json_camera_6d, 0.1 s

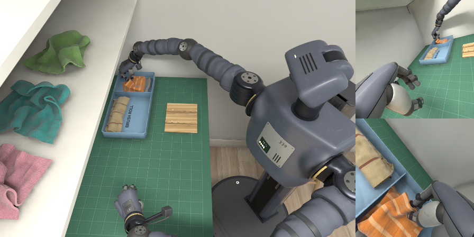R -279 -227 1455, 8 53 85, -98 18 -1, 0, tips 15 37 125, 25 49 125, 7 50 126, -10 43 56, -22 42 51. L -148 279 896, 1 21 98, 55 81 -17, 24, tips 15 -28 124, 23 -66 126, 6 -66 125, -10 -40 66, -21 -39 59. Base. Camera 1840, 0 -63 -78
{"right": {"position": [-0.279, -0.227, 1.455], "rotation": [0.156, 0.831, -0.534, -0.984, 0.176, -0.013], "gripper": 0.000, "thumb": [0.015, 0.037, 0.125], "index": [0.025, 0.049, 0.125], "middle": [0.007, 0.050, 0.126], "ring": [-0.010, 0.043, 0.056], "little": [-0.022, 0.042, 0.051]}, "left": {"position": [-0.148, 0.279, 0.896], "rotation": [0.833, -0.543, 0.110, 0.554, 0.814, -0.175], "gripper": 0.024, "thumb": [0.015, -0.028, 0.124], "index": [0.023, -0.066, 0.126], "middle": [0.006, -0.066, 0.125], "ring": [-0.010, -0.040, 0.066], "little": [-0.021, -0.039, 0.059]}, "base": [0.000, 0.000, 0.000]}

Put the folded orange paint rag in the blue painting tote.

{"right": {"position": [-0.281, -0.225, 1.456], "rotation": [0.155, 0.831, -0.534, -0.985, 0.173, -0.016], "gripper": 0.000, "thumb": [0.016, 0.054, 0.120], "index": [0.021, 0.040, 0.123], "middle": [0.005, 0.042, 0.122], "ring": [-0.011, 0.042, 0.056], "little": [-0.022, 0.042, 0.051]}, "left": {"position": [-0.148, 0.279, 0.896], "rotation": [0.833, -0.543, 0.110, 0.554, 0.814, -0.175], "gripper": 0.024, "thumb": [0.015, -0.028, 0.124], "index": [0.023, -0.066, 0.126], "middle": [0.006, -0.067, 0.125], "ring": [-0.010, -0.040, 0.066], "little": [-0.021, -0.039, 0.059]}, "base": [0.000, 0.000, 0.000]}
